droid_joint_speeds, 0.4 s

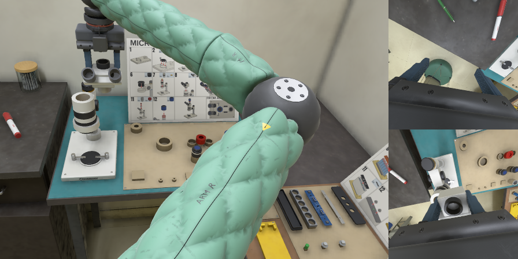R joints 104 34 -90 88 101 -97 41, 856 -129 291, 2 1 -100, 23 -97 -1, 56. L joints 90 53 -72 117 -82 106 -86, 671 239 255, 0 0 -100, 50 -87 0, 110. Torso joints 563. Camera 117 -381 680, 81 0 -59, 7 -99 10

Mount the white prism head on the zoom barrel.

[0.00, -0.09, 0.00, 0.14, 0.03, 0.05, 0.22, 0.58, 0.00, 0.00, 0.00, 0.00, 0.00, 0.00, 0.00, 0.00, -0.001]
